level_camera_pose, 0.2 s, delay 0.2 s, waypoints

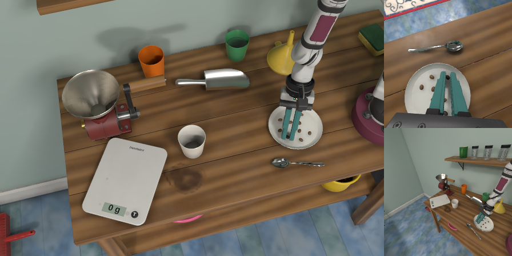R 216 1013 557, -8 91 -40, -98 0 21, 9. Camera 1040, -4 87 50, 100 4 0
R554753389492591460402500521009

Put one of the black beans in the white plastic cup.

R541744387488592462405500531008
